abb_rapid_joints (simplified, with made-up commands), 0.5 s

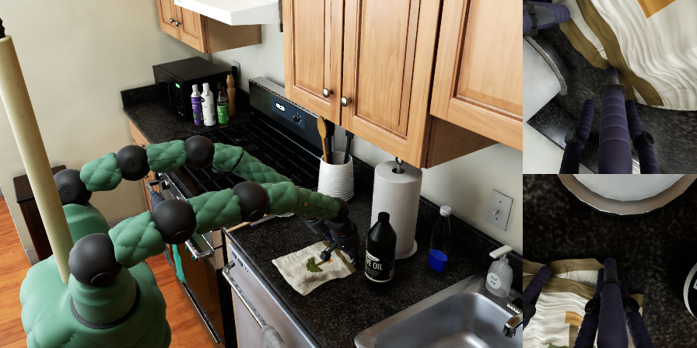R joints 1 73 9 43 -28 34 -21, 800 -144 16, 38 4 -92, 56 -81 19, 6. L joints -11 80 3 52 -53 19 -52, 808 -42 24, 57 -14 -81, -79 19 -59, 45. Torso joints 372. Camera -7 -1103 1027, 39 78 -49, 88 -48 -5
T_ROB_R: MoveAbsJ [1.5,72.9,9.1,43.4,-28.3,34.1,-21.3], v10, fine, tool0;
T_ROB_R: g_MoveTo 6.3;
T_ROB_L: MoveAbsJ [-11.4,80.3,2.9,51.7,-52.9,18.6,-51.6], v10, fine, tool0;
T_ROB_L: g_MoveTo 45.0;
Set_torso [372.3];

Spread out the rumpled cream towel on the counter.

T_ROB_R: MoveAbsJ [1.4,73.3,9.1,43.2,-28.6,34.1,-21.2], v10, fine, tool0;
T_ROB_R: g_MoveTo 7.4;
T_ROB_L: MoveAbsJ [-11.4,81.1,3.7,50.4,-54.9,18.9,-49.3], v20, fine, tool0;
T_ROB_L: g_MoveTo 19.1;
